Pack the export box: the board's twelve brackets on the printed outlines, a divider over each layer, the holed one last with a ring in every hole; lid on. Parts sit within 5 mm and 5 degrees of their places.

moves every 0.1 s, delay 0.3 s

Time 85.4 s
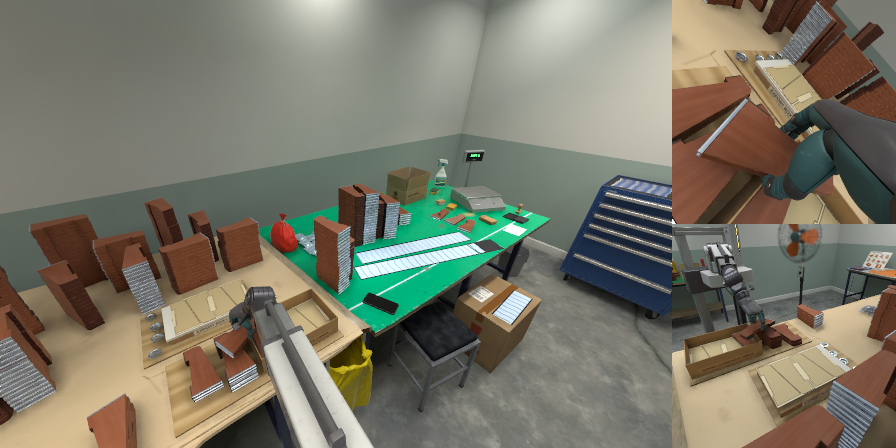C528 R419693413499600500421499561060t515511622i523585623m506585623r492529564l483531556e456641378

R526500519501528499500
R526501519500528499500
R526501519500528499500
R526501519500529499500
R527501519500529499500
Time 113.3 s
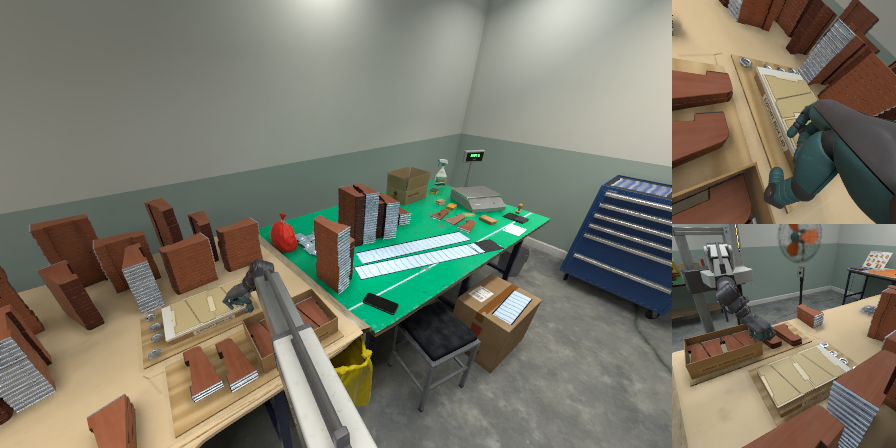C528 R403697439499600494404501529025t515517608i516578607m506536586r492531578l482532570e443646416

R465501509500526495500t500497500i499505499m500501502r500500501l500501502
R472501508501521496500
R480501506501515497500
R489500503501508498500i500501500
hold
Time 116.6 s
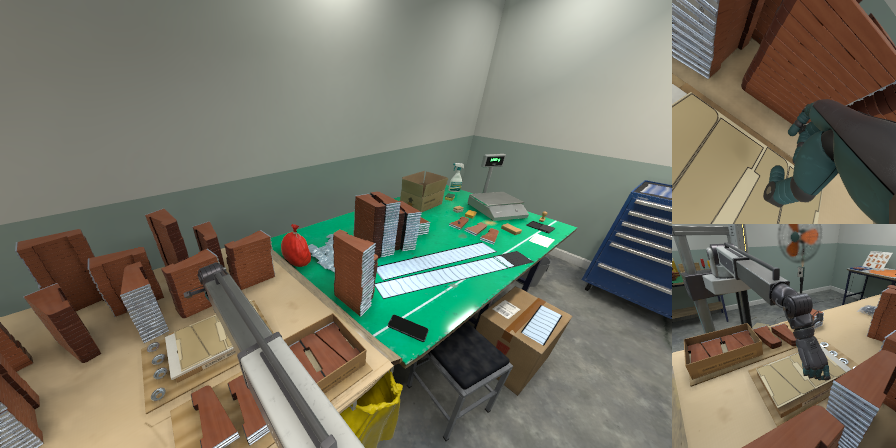C528 R384694442506599490444512582026t516518607i516580605m506536586r492531578l482532570e415640407

R501524495
R501522497
R501517497
R504509493
R508502488
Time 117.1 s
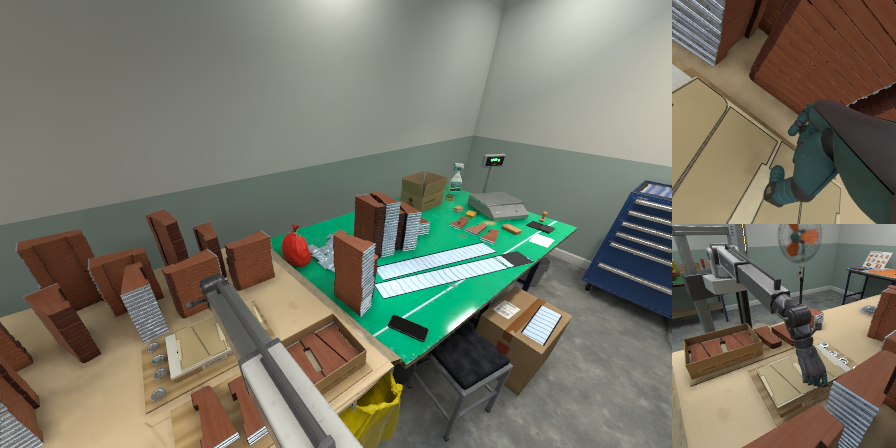C528 R384705441507599490444512582026t516518607i516580605m506536586r492531578l482532570e414648405

R510499486
R510500487
R506500493
R502500498
hold
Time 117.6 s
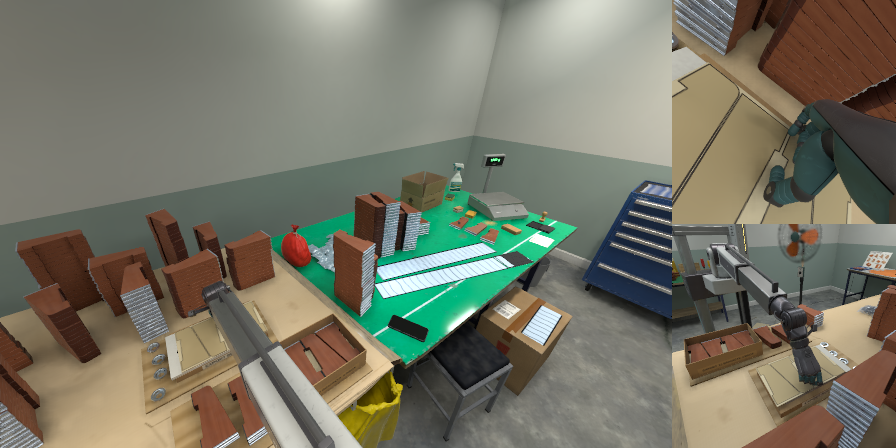C528 R387709435506599490444512582026t516518607i516580605m506536586r492531578l482532570e417652400

hold
R495497507
R491496513
R491500514
R494504510
R500503501
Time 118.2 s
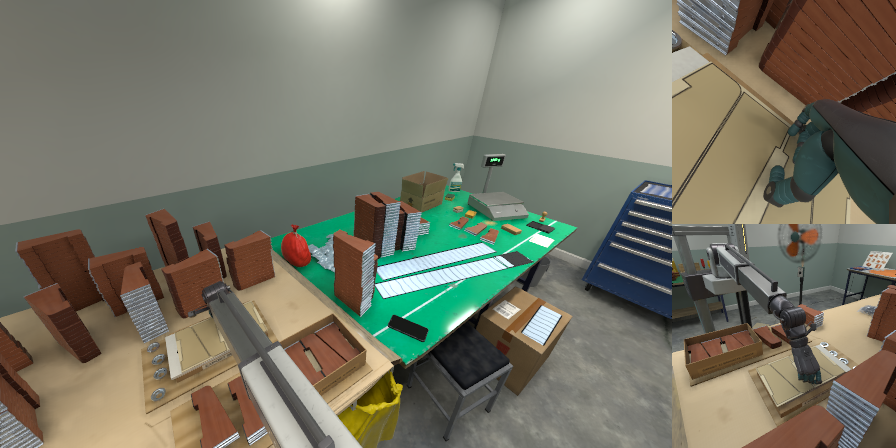C528 R387708436507599490444512582026t516518607i516580605m506536586r492531578l482532570e418652400

R506501492
R508500488
R508500489
R505500493
hold
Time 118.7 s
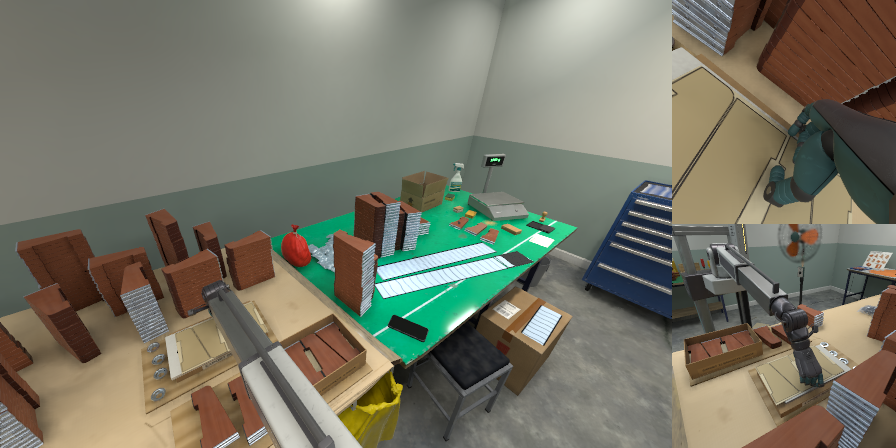C528 R386709436506599490444512582026t516518607i516580605m506536586r492531578l482532570e417653402

hold
hold
R505494493502499502500
R512489484505499503500
R522490470508500506500
R530494457511501508500
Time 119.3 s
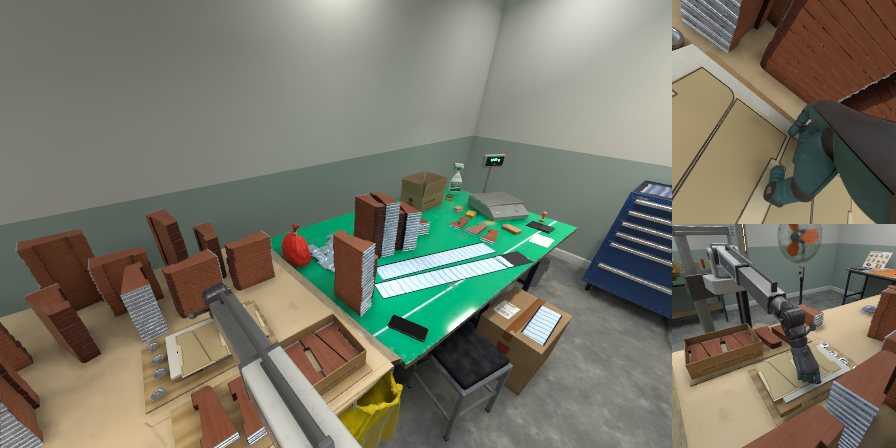C528 R388709434506599490444511582026t516518607i516580605m506536586r492531578l482532570e420652397

R534496450513500509500
R533498451513500509500
R527506462513500509500
R519513474512500508500
R509516487509500506500
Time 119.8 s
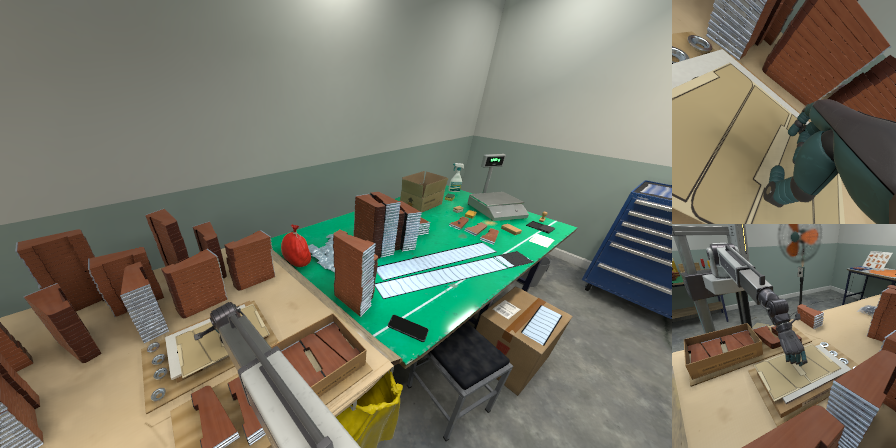C528 R402705414493599510444488582026t516518607i516580605m506536586r492531578l482532570e442654365

R501515498507500505500
R495511509505500504500
R491506514504500503500
R493503511503500502500
hold
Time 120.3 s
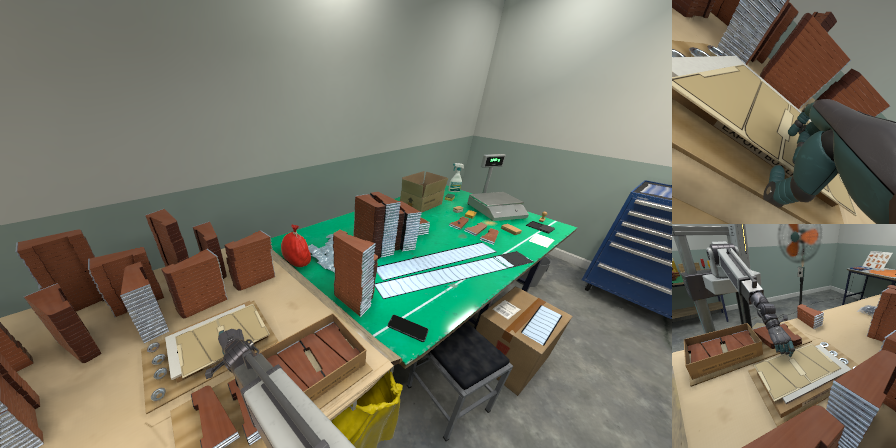C528 R408711405480594528447465577026t516518607i516580605m506536586r492531578l482532570e451666354

hold
hold
R501497501t501503498i500496500
R501494500t501504498i501495500
R501494499t501504498i501495500
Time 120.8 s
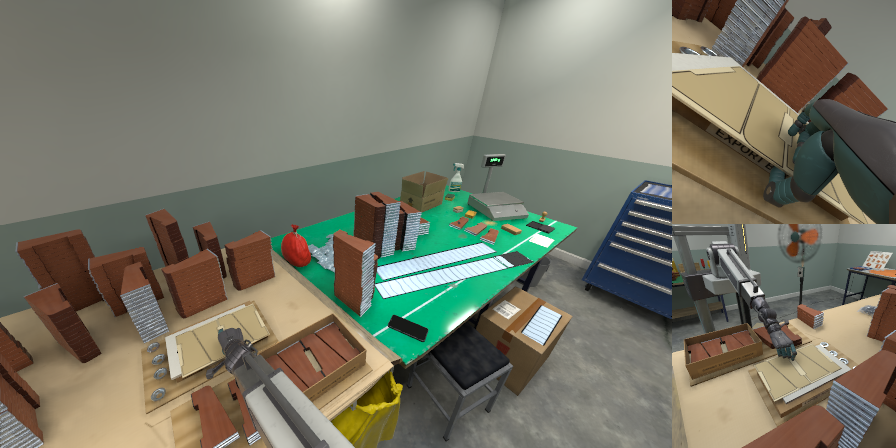C528 R406712409478592532448461576026t516517607i516580605m506536586r492531578l482532570e449668356

R501496499t501504499i501495500
R501496499t500505499i500495500
R501495499t500504499i500495500
R501494499t500503500i500495500
R501493499t501502500i501495500
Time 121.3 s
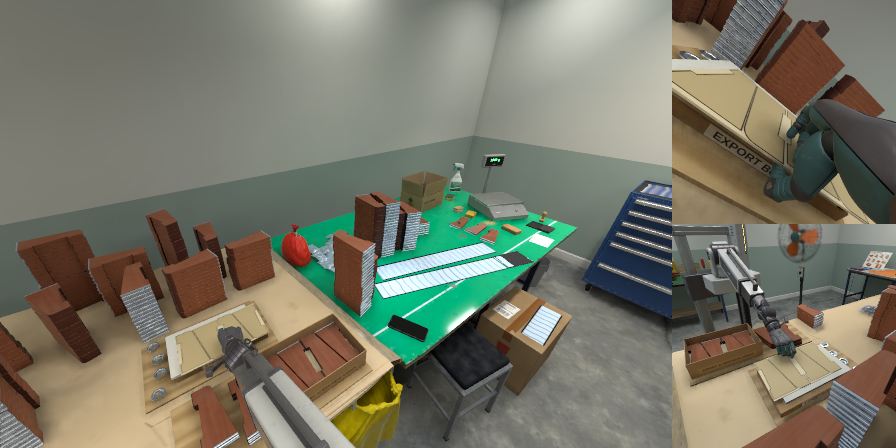C528 R406709408478592532448461576018t517522605i517574605m506536586r492531578l482532570e450666355

R501491499499500499500t501502500i501495499
R501490499t501503500i501495499
R501490500t500503500i501495499
R500489501t499503500i500495500
R499485502t499503500i500496500
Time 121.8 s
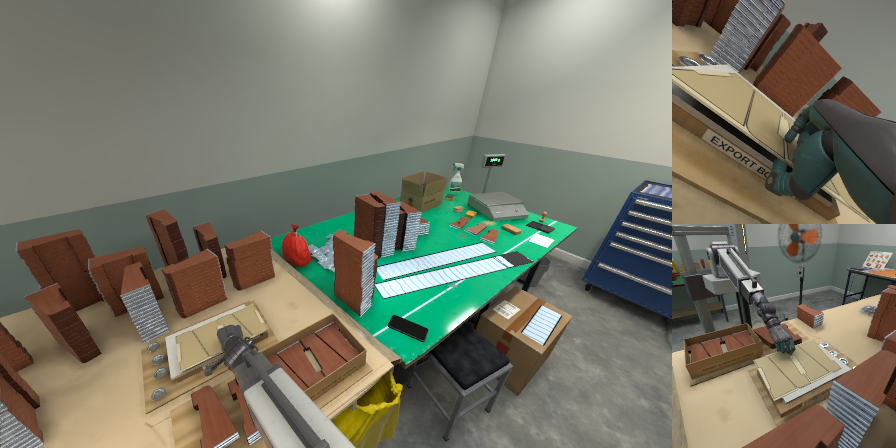C528 R407706407478592531448462576009t518527604i518566605m506536586r492531578l482532570e450662354

R498481503t500504500i500495499
R496477507499500499500t500498500i501495499
R494473510i501495498
R491470514499500499500t500500499i500499499
R488469518498500499500t500505498i500498498m500500499r500500498l500500499
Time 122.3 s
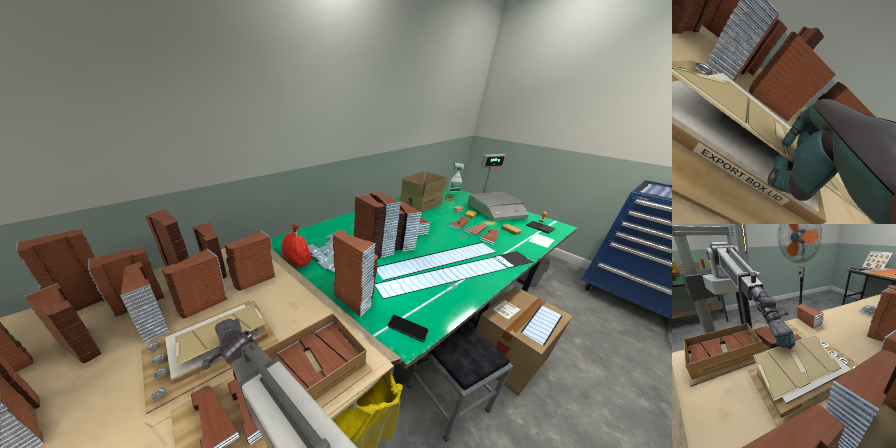C528 R406697408479593531448463577000t517532605i519558604m506536586r492531578l482532570e450653355

R486470522498500499500t501508498i501497498m500498496r500499496l501499497
R484471524498500499500t500502500i500498500m500500501r499500500l500500501
R482474526498500499500t500502501
R483476525t500501500m500501502r500501501l500501502
R490471516t501504498i501497498m500500498r500500498l501500499
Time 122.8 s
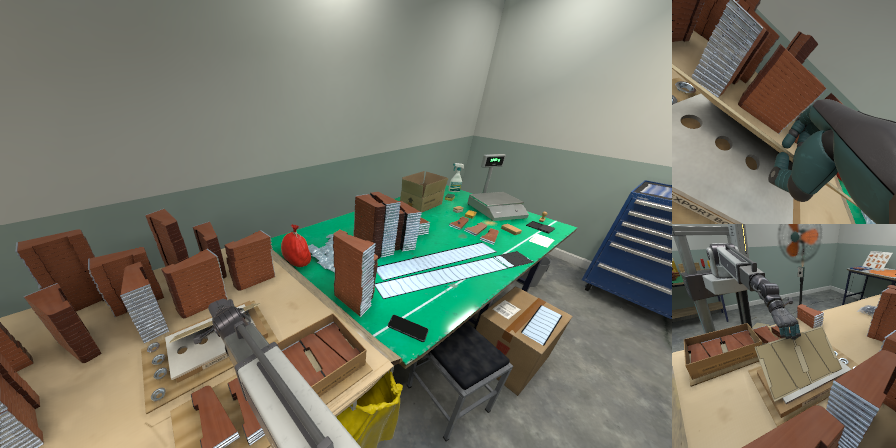C528 R401682415481594528447466578000t517535603i520554602m506536585r492531577l482532569e445641363

R497463506500500500500t501506497i501494496m500498496r500499496l502499496
R502453501m500498496r500499496
R507448500499500499500t500505498i501494497m500498496r500499496l502500496
R526461502497498498500t500505498m500498496r500499496l502500496
R545479504496496496500i501494497m500499496r500499496l501500496
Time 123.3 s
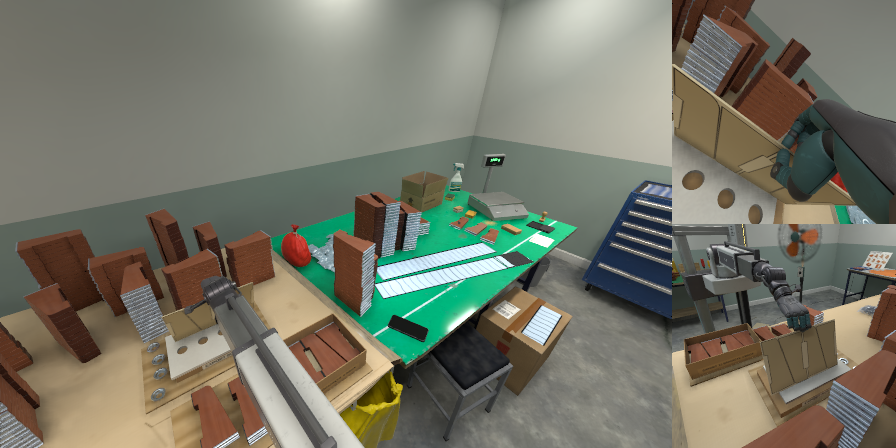C528 R395665425482595526446468578000t518538603i520552602m506535584r491531576l482532569e438626372

R556492506495495495500m500499496r500499496l501499496
R559498506494494495500t501505497i501494496m500499496r500499496l500499496
R559500505494494495500m500499496r500499496l500500497
R558500505494495494500m500499496r500499496l500500498
R556500505494495494500t501506496m500500496r500500496l501501498
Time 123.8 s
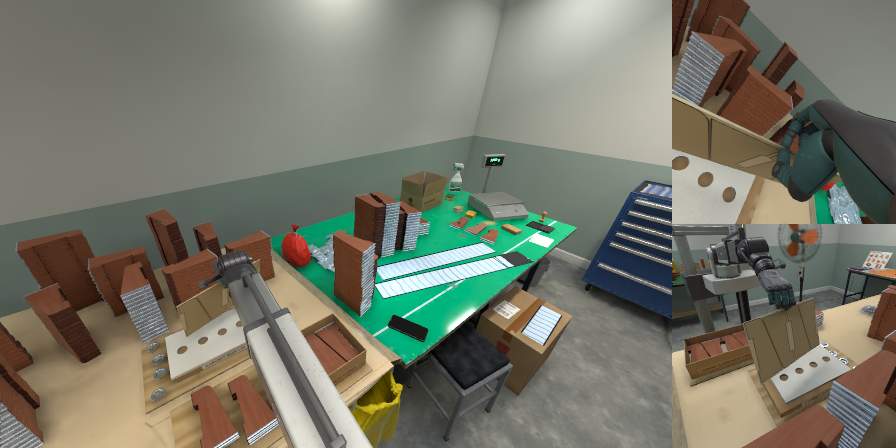C528 R416648426486597519440477577000t517539604i521551602m506533577r492529571l483531561e458609377

R553501505494495494500
R544501505495496495500
R531501504496497497500m500500498r500500497
R516500502498499498500
hold
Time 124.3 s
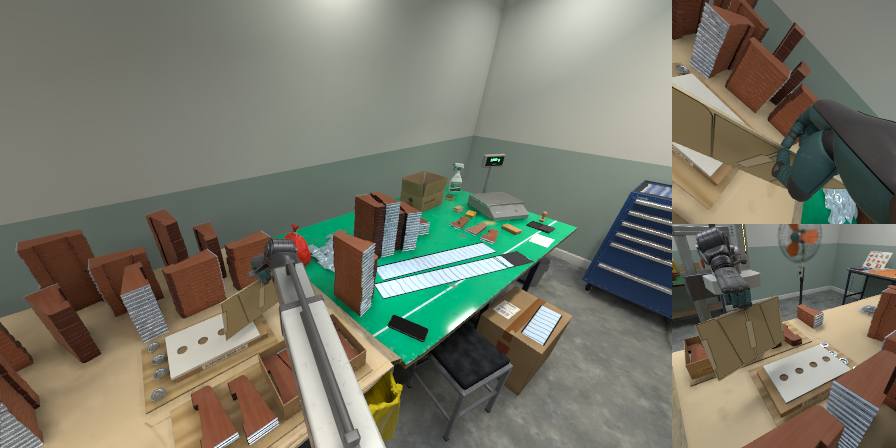C528 R444648427494599508431490572000t518539604i520551602m507532572r492529566l483531557e477605383

hold
hold
R499501501
hold
R498501501
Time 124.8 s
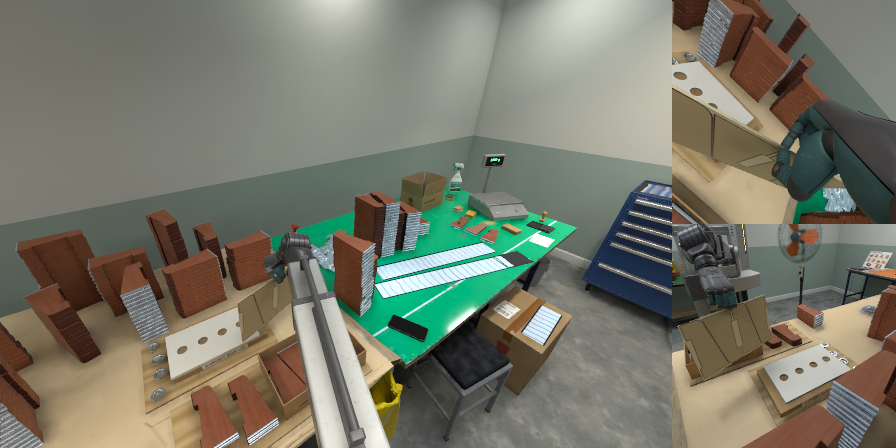C528 R453648428497600505429494571000t518539604i520551602m507532570r492528565l484531556e484604385

R498501501
hold
hold
B499500500
B492500500
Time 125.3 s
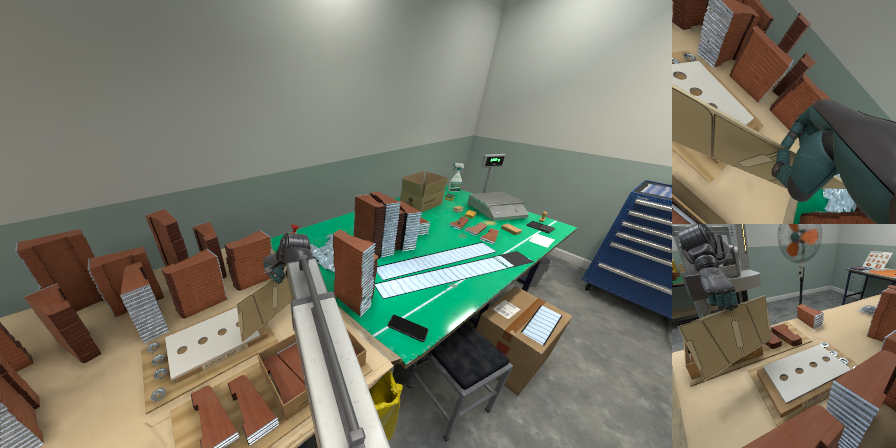C528 R452648428497600505429494571000t518539604i520551602m507532570r492528565l484531556e483604385

B479499500
B465498500
B454498500
B446497500
B442497500
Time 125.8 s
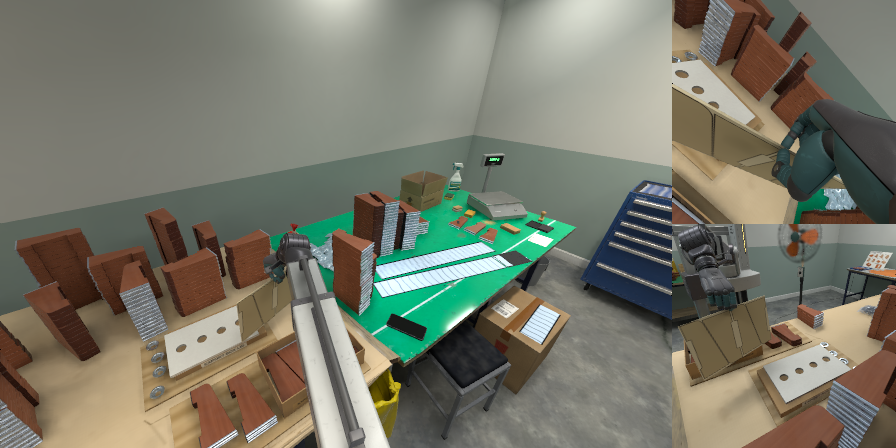C529 R448654430497600505429495571000t518539604i520551602m507532570r492528565l484531556e479609386

B443497500
B447498500
B455498500
B467498500
B482499500
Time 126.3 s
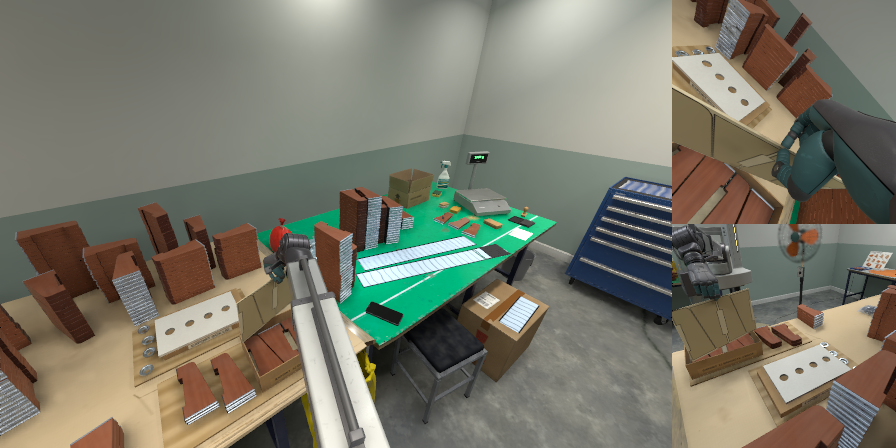C528 R447651424497600505430494571000t518539604i520551602m507532570r492528565l484531556e480608379

hold
hold
hold
hold
hold
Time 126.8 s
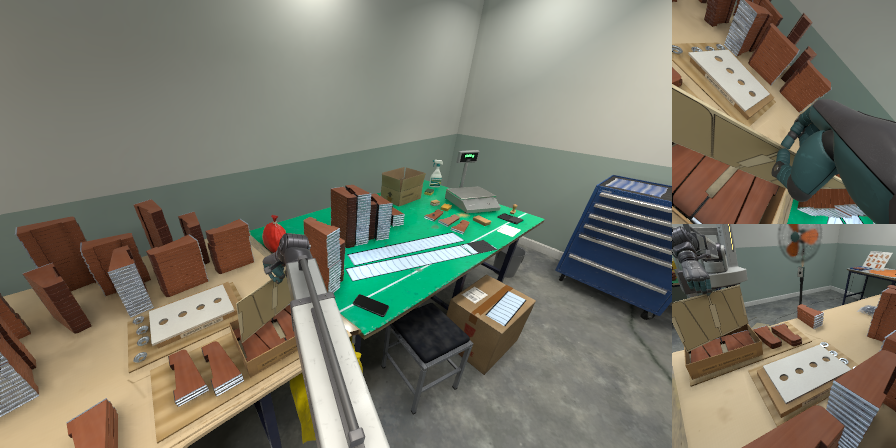C529 R443656432497600505430494571000t518539604i520551602m507532570r492528565l484531556e473612390

hold
hold
R501505501500498499500
R502511501501496499500
R501516501
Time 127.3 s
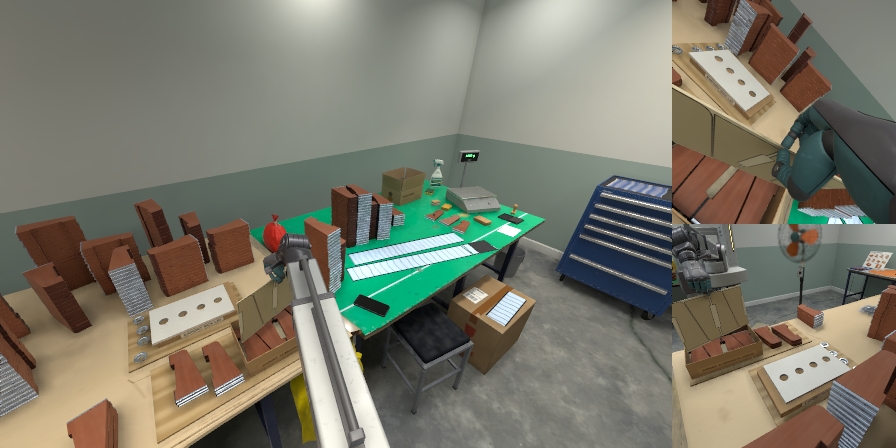C528 R448649430497600505429494570000t518539604i520551602m507532570r492528565l484531556e479606388

R500518501
R499520501
R499518501
R500511500
hold
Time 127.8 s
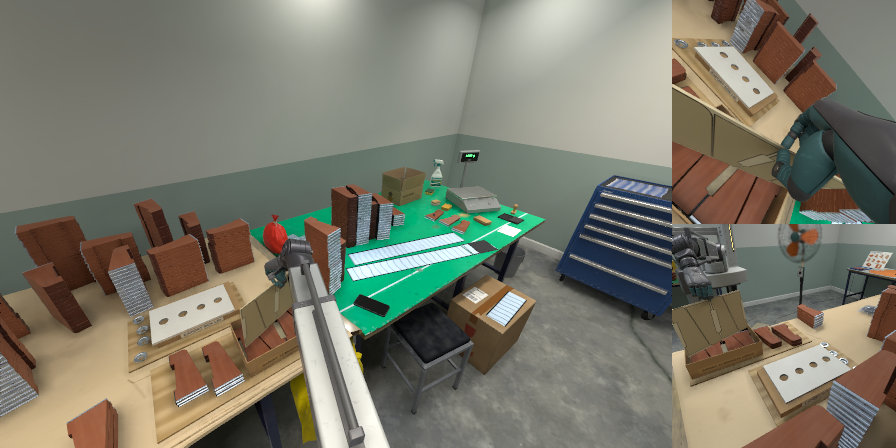C528 R449656430497600506426494567000t518539604i520551602m507532570r492528565l484531556e480611388

hold
hold
hold
hold
R499499500
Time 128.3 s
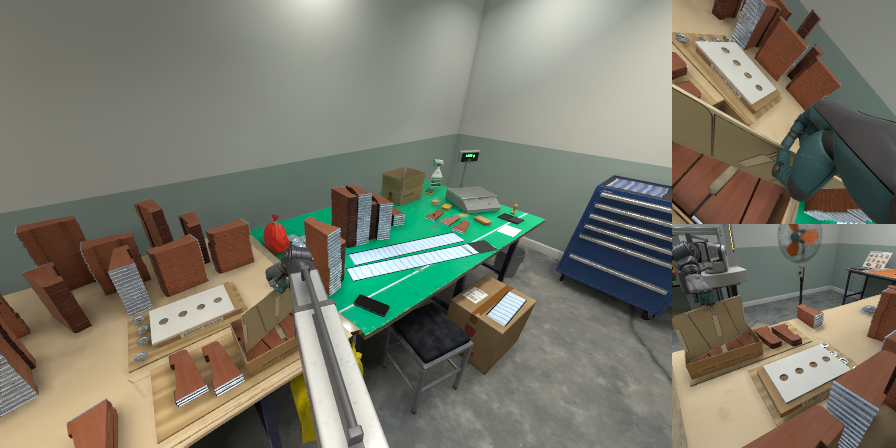C528 R449661430497600506426494567000t518539604i520551602m507532570r492528565l484531556e480615388

hold
hold
R500500501i501495497
hold
R499500502500501500500
R494502507503505503500
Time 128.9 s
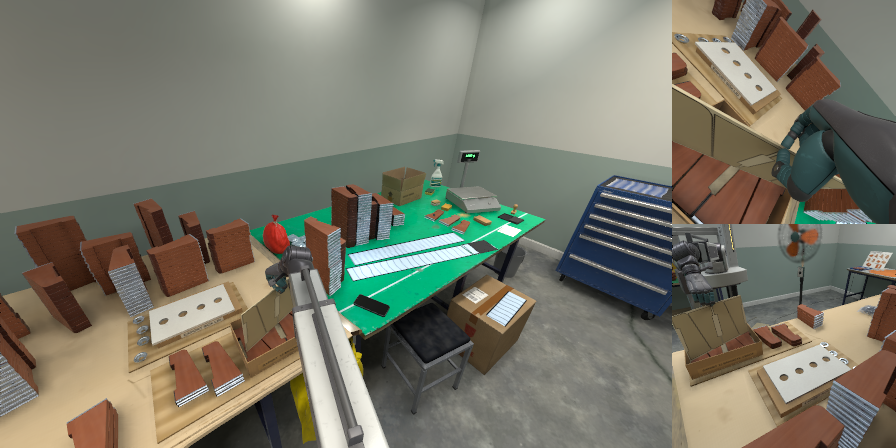C528 R449660430497600506426494567000t518539604i520552603m507532570r492528565l484531556e480615388

R489503513506510507500
R485505517508514509500
R484506520510516510500
R483506521511517510500
R485507518510516510500
R498511500507510507500
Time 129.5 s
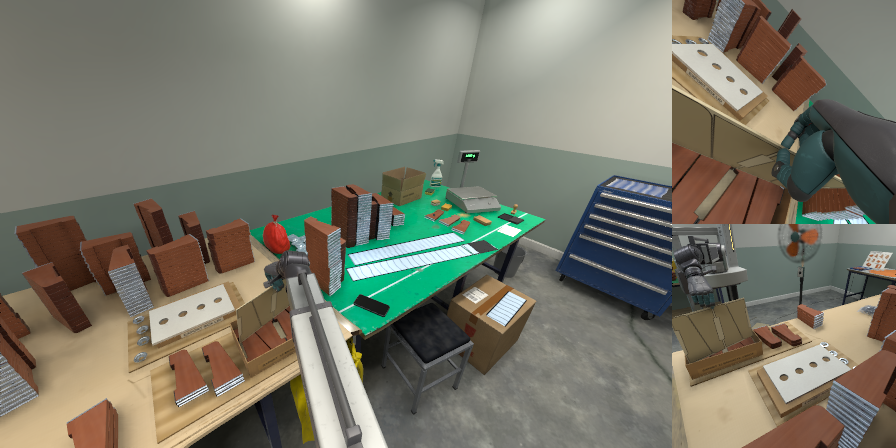C528 R444662435490599514437483576000t518539604i520552603m507532570r492528565l484531556e477619386

R512517481503504502500
R520521472498502498500
R521522471493501495500
R516519476492500495500
R511515483493500495500
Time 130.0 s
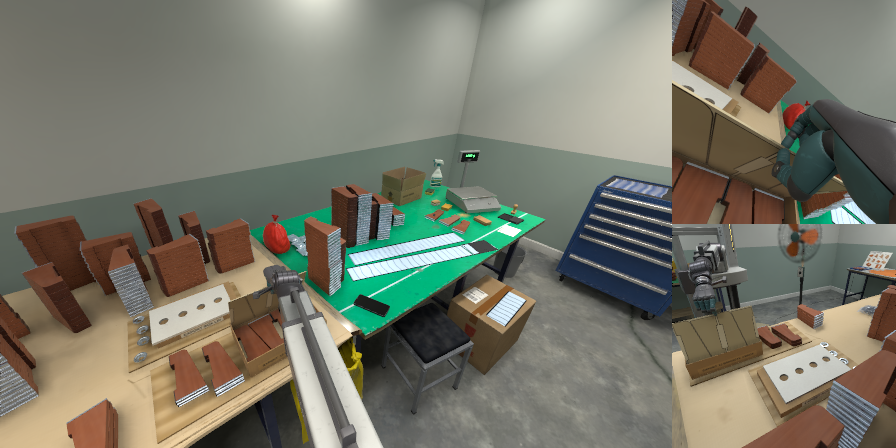C528 R443668437482594530458466584000t518539603i520552603m507532570r492528565l484531556e476631376

R506509492
hold
hold
hold
hold
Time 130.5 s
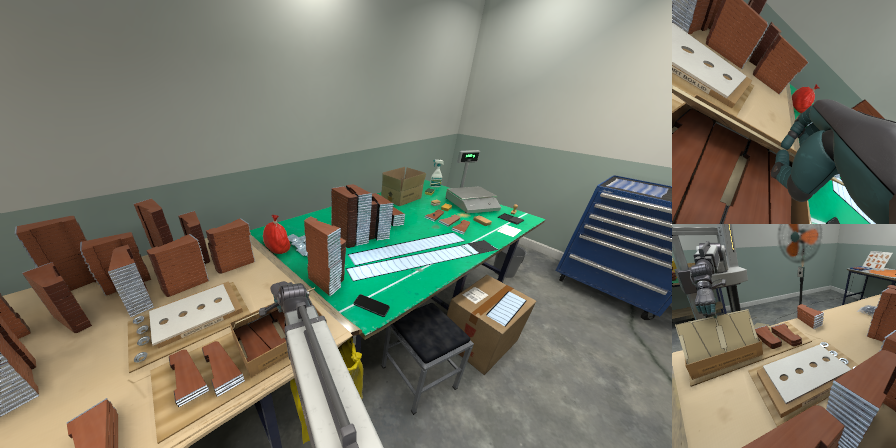C528 R449676427489597521457476587000t518538605i520552603m507532570r492528565l484531556e479632371

Rt501508494
R499502501
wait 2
R500504500t501506495i501496498
R500507498t500502498i500499499r500500499
R501510496499500500500t500499500i499500500r500500499l500500499
R503513494i500500501r499500500l499500500
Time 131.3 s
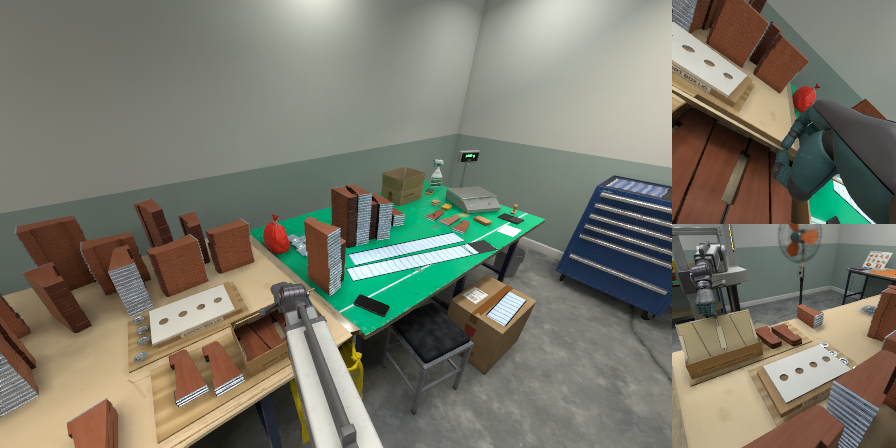C528 R449676427489597521456477587000t518537605i520552602m507532570r492528565l484531556e479633371

R505518493498500499500t500499500i500501501r499500500l500500501
R506521493496500498500t500499499r501500500l501500501
R508523491496500497500t500497499i499503501r501500500l501500500
R509524490496500497500t499494498i498509502m500500503r500500503l500500502
R508525490495500498500t499491499i497515502m500501507r499501505l499500508
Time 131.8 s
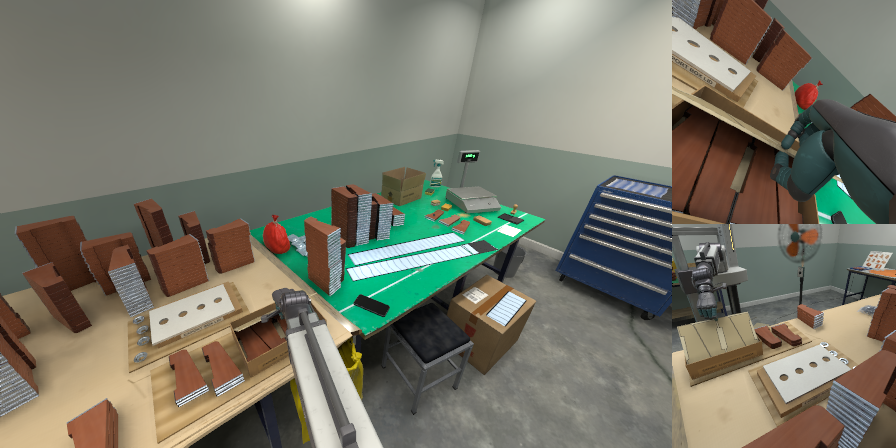C528 R451683423490598519456479587000t517535606i520554603m507532570r491528565l483531556e481638368

R507525491495500498500t499488499i497518502m500500509r499501505l500499508
R505523493496500498500t499490500i498512501m500503510l499501506
R503519495496500498500t500494501m500502508r500501503l500500503
R504511495496500498500i500501500m500503506r500501503l500501502
R505501495495500497500t501500500m499502504r500501503l500501502
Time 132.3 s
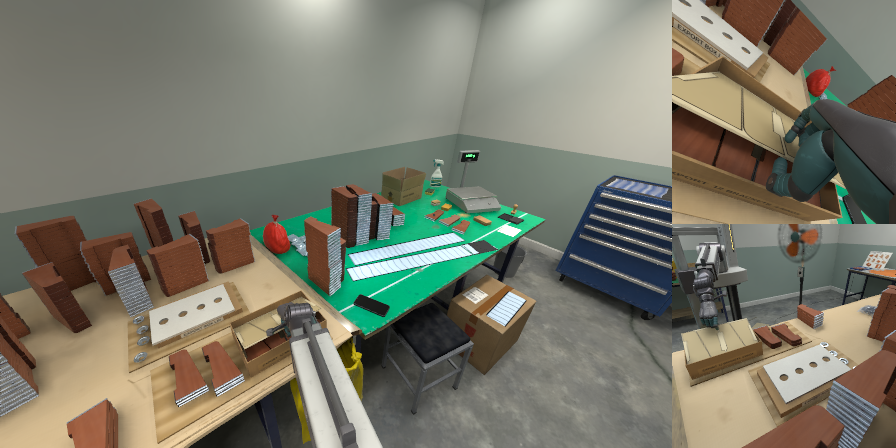C528 R456696418494599511455488589014t517523605i517571605m507532578r492529571l483531563e483646366

R504492496493500496500t500502499r500501503l500501502
R502486497491500496500m500501501r500501503l500501505
R501490498494500497500
R500496500
hold
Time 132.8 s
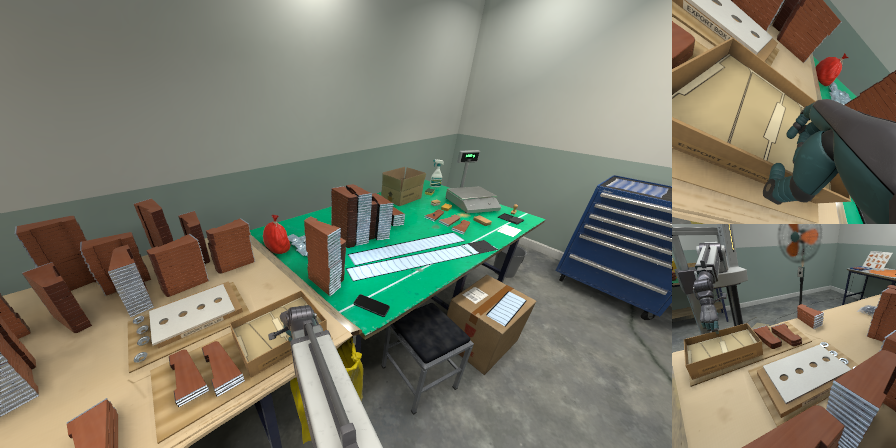C528 R459698415499600501455499589020t517521605i517574606m506536586r492531576l482532567e483643368

Rl500500501
hold
Rt501498503i500503505m499502504
Rt502491511i500512512m498513521
Rt501480515i503522513m498534533
Rt499474512i506523507m500553529
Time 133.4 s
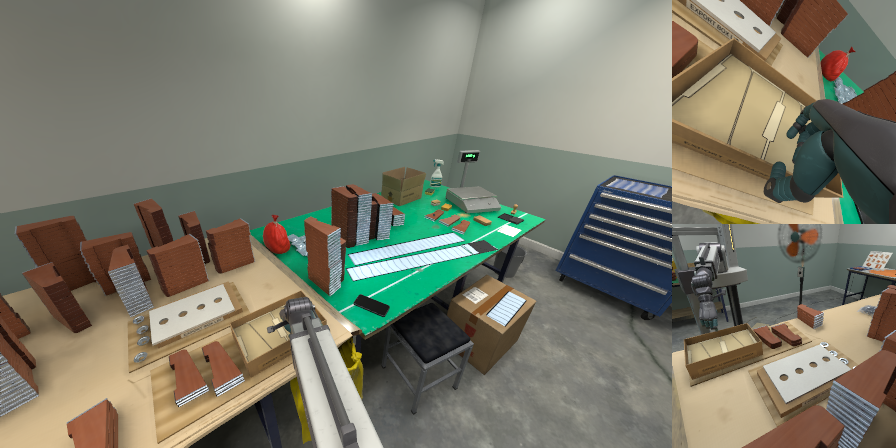C528 R459696414501600497455503589020t517521605i517575607m506537587r492531578l482532570e482642369

Rt498479506i505513502m501549515
Rt498488502i504505500m502535503
Ri502503500m501518500
hold
R498501500500499500500t499502500i501500500m500498500
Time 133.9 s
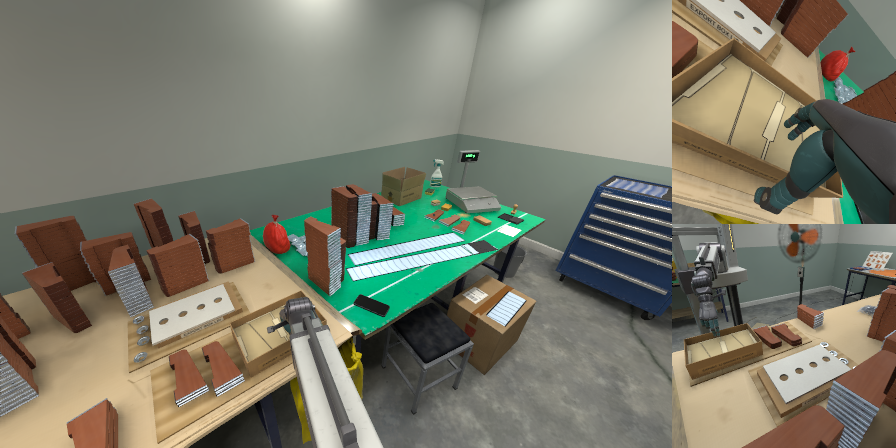C528 R459696414501600497455503589093t516492622i522601620m506597623r492531578l482532570e482642369

R487500497500493500500t499506500i500496502m500492500
R475499493500486500500t500509500i500493502m500489500
R464498489500479501500t500504500i500492503m500496500
R457498486499475501500t500504500i500497501m500497500
R454497485500474501500t500504500i500498501m500498500
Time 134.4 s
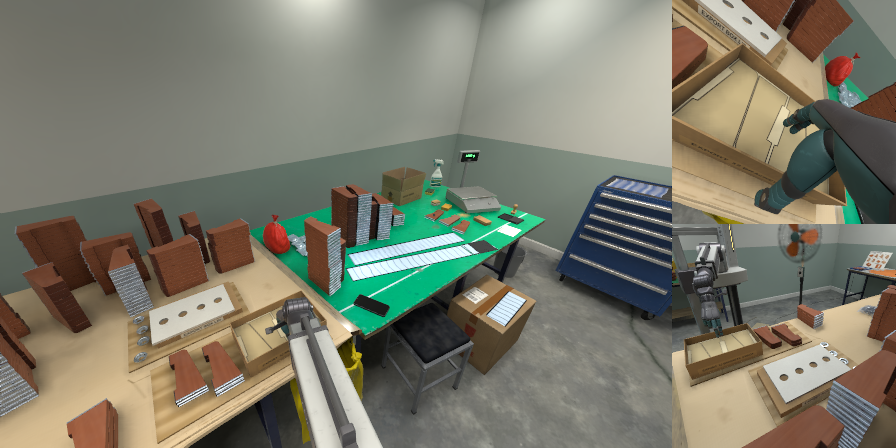C528 R455696413501600498449503586090t515495622i524600620m506599623r492531578l482532570e481642369

R453497485500473501500t500503500i500501500m500499500
R453498485499472501500t500507501i500497501m500496500r500499497l501500498
R453498485499472502500t500501500i500499501m500499500r499500500l500500501
R453497484499473502500t500503500i500498501m500499500r500500499l500500501
R453497484500473501500t500498499i500501500m500501499r500500501
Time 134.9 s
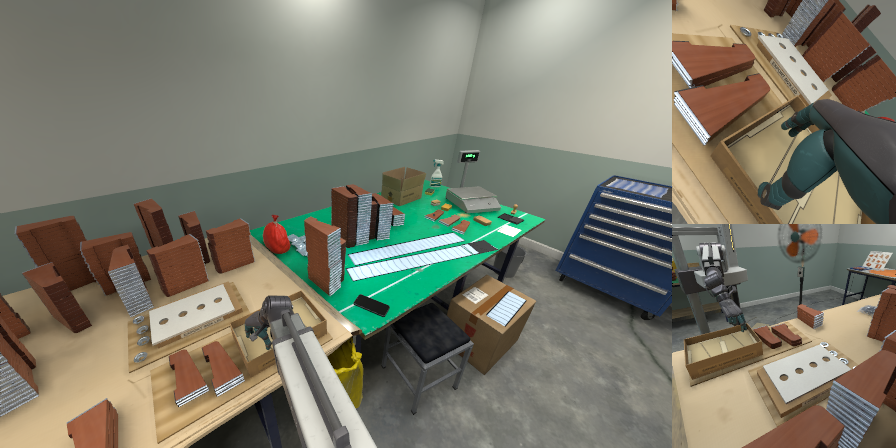C528 R429694404502600499412502548077t515502622i524594622m506594623r492531577l482532570e466641372

R453498485500472501500i500501500
R453498486499472502500
R453498485499473502500
R453498485499473501500i500499500
R453498485499473501500
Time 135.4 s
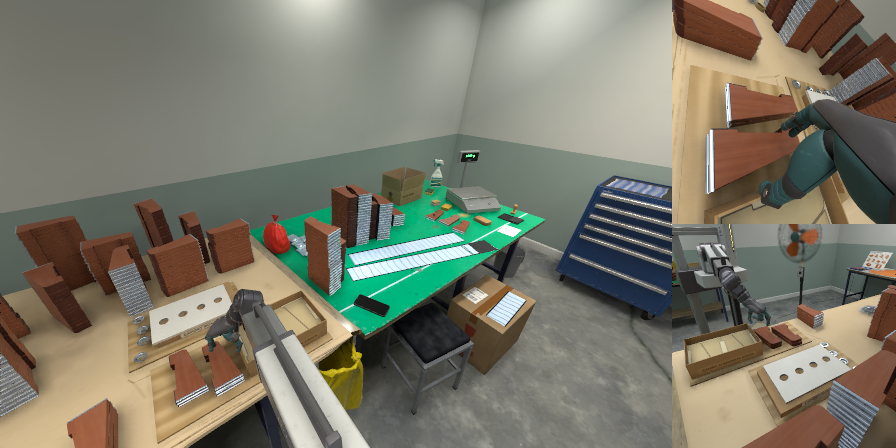C528 R406693395501600500400501503076t515502622i524594622m506593622r491531578l482532570e449640377

R455501486500474501500
R464515489500479501500
R476530493499486501500
R489534497499493501500
R497527499
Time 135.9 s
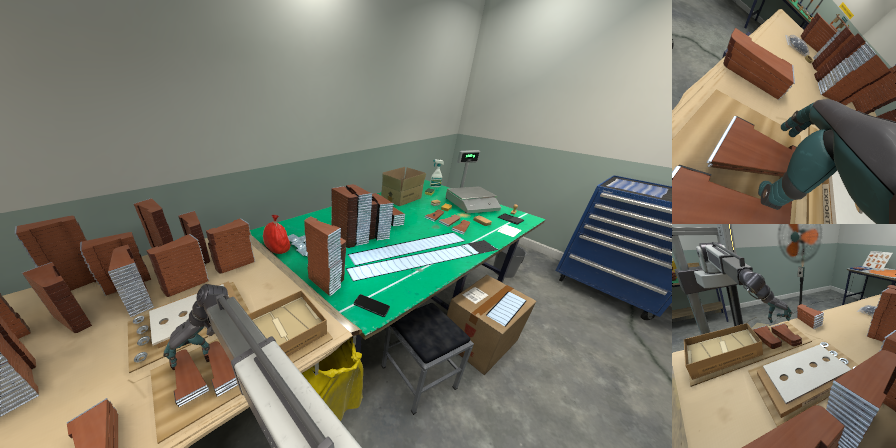C528 R381693387500600500411500455076t515502622i524593622m506593622r491531578l482532570e423640383

R501515500
hold
hold
hold
hold
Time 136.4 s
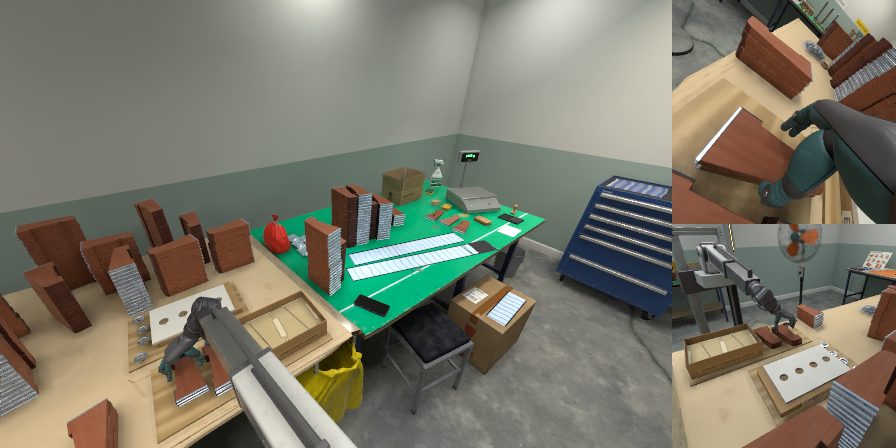C529 R377712387499600499414499448076t515502622i524593622m506593622r491531578l482532570e416658386

hold
hold
R501499501
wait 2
R500500500
R500502500t500501500i500492501m500497500
R500510500t500504500i500489501m500494500
R499517501t500504500
R499513501t499504500i500494500m500494500
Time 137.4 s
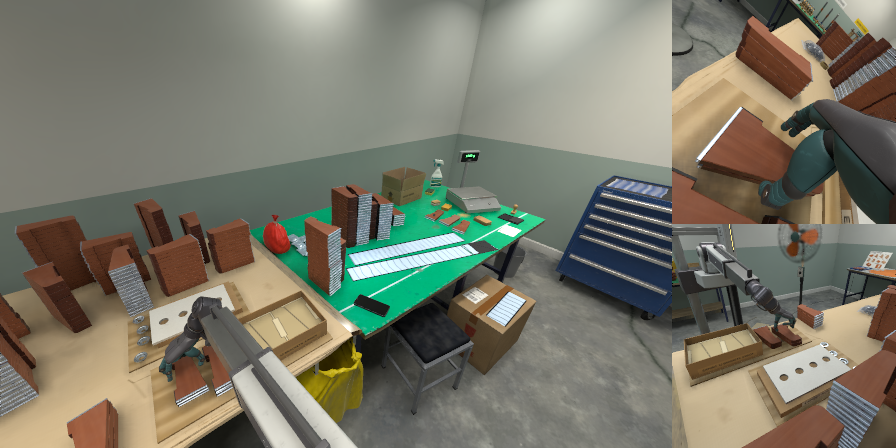C528 R377706385499600499415499447076t515502622i524592622m506593622r491531578l482532570e416652385

R500506501t499502500i500499500m501495500
Rt500499500m501495500
Rt500498500m500495500
Rt501506500i500495500m500498500r500500499
Rt501520499i499489500m500492499r500499496l501500497
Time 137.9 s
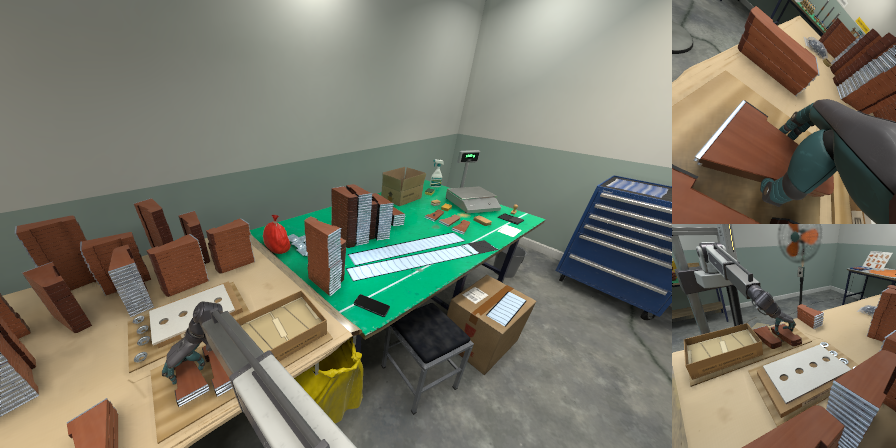C529 R377717387499600499414499449064t515505622i524584623m507584622r491531578l482532570e416663386

Rt502531495i499484499m500486497l502499496
Rt502533494i498482499m499484497r500499496
Rt503534493i498480498m499482496r500499496l502500496
Rr500499496l502500496
Rr500499496l501499496
Rr500499496l501499496
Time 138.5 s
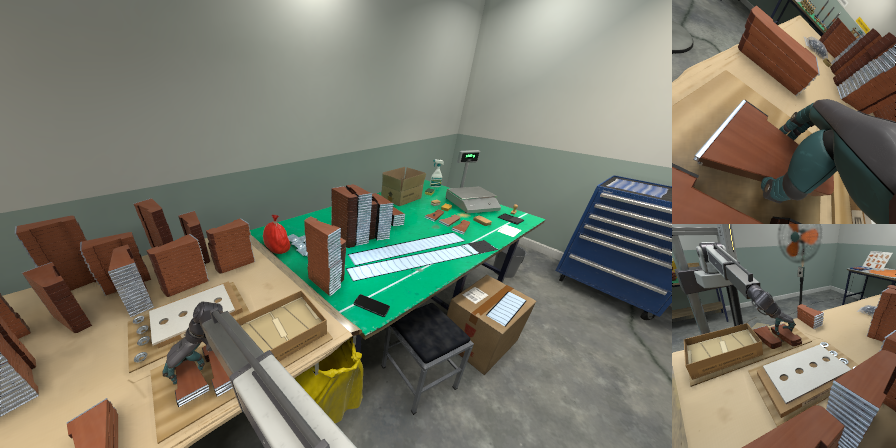C528 R377711385499600499415499447060t515508622i524582623m507583622r492530575l483531567e415657385

R500498500
R500495500r500499496l500500497
R500486501
R500475501t502534492r500500496
R500462501l500501499
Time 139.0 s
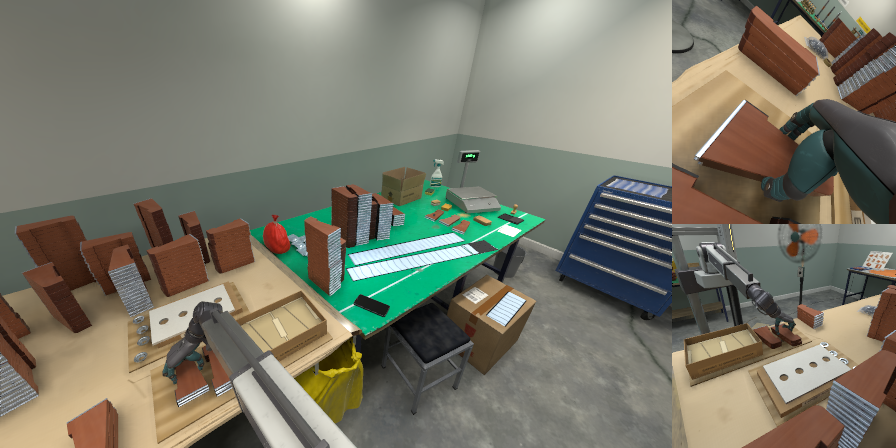C528 R377711385500600499415499447059t515508623i523582623m506582623r492529569l484530560e415656385

R503456502
R517464509r500500497
R532478518
R541491524
R546499526
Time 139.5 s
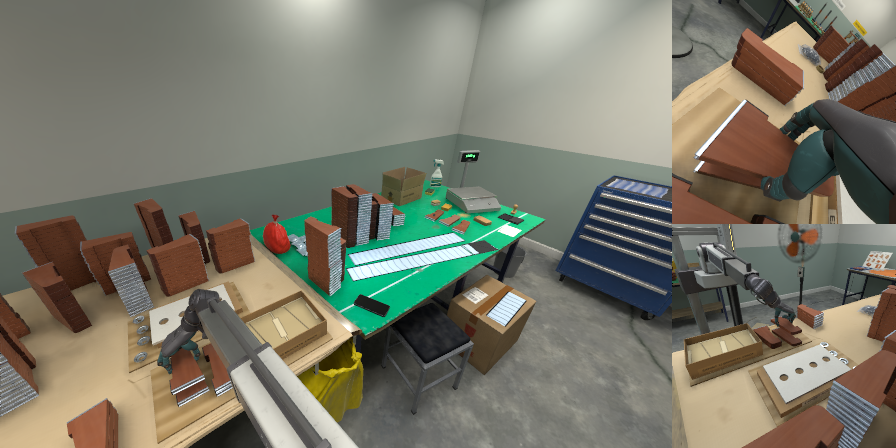C529 R379699387499600500414499449059t515508623i523582623m506582623r492529566l483531557e419646387

R548502527
R548501527
R548501527500499499500
R547502527t501533492i499480498l501500500
R545502526
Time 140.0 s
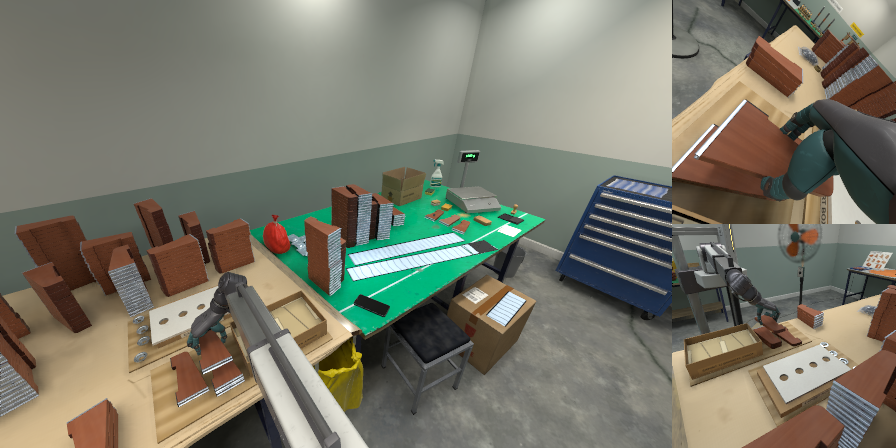C528 R399690398499600499415499447059t515508623i523582623m506582623r492528565l483531557e435639395

R541502523500499500500
R531504517
R519507511
R508505505
R502502502
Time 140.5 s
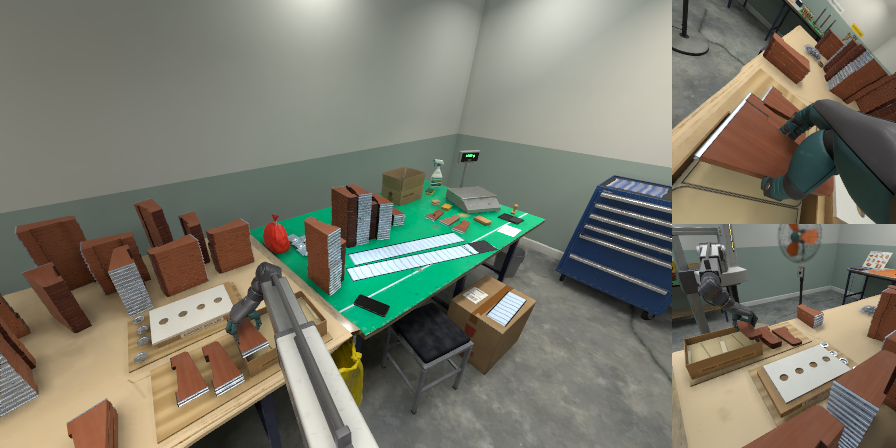C528 R426692413499600499416498446059t515508623i524582623m506582623r492528564l483531556e459641409

hold
hold
hold
hold
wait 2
R499499500
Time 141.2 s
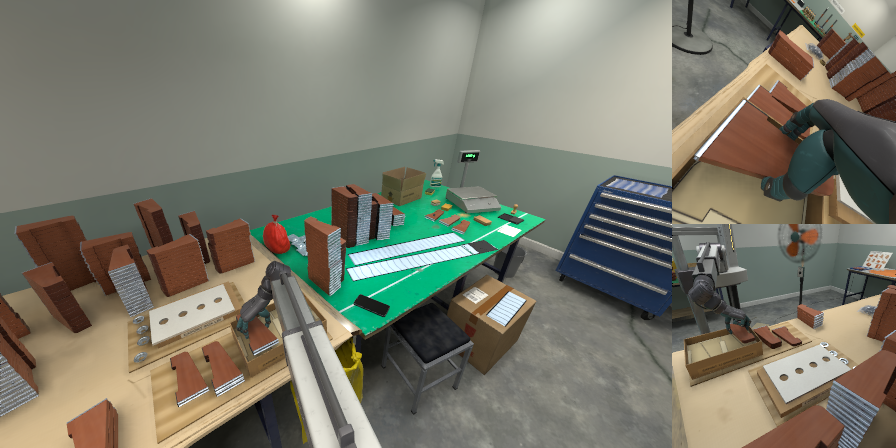C528 R429693415499600499416499446059t515508623i524582623m506582623r492528564l483531556e460642410

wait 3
R500503501
R499508501501500499500
R499515501
R499521500
R500520500
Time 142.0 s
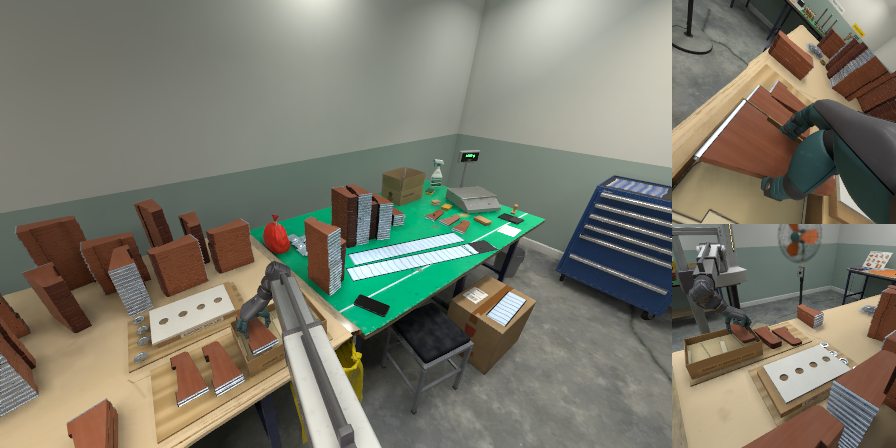C528 R429694415499600500416499446059t515508623i524582623m506582623r492528564l483531556e460643410

R500516500
R500509500
hold
hold
Rt500526495i499485499m500486498
